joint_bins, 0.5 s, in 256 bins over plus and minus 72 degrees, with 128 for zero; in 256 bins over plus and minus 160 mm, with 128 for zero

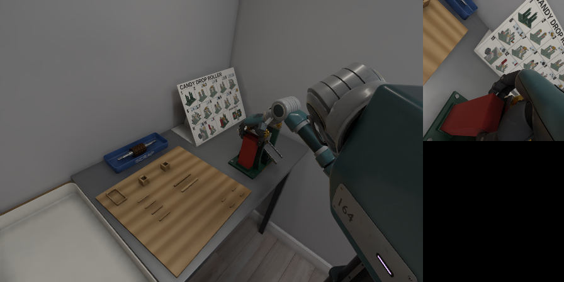R joints -38 0 81 121 39 -71 -17, 29 -562 165, -14 -11 -98, 64 -77 -1, 58, tips 15 9 124, 24 82 126, 6 82 125, -10 42 56, -22 42 51. Torso joints 845. Base. Camera 351 146 703, -18 -78 -60, -98 14 11

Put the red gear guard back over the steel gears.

124 133 133 135 133 118 134 239 128 116 128 128 141 128 128 141 128 128 126 133 128 126 132 128 128 128 128
